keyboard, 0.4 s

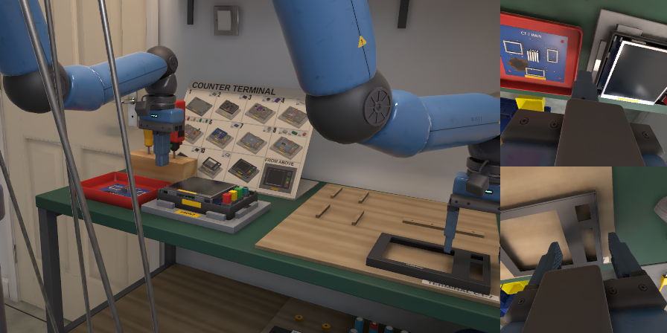R 388 301 688, 0 100 0, 89 0 -45, 71. L -195 257 1024, 1 100 0, 89 -1 -45, 0. Base. Camera 357, 1 25 97, 100 -4 0

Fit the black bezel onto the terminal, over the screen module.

R> f8
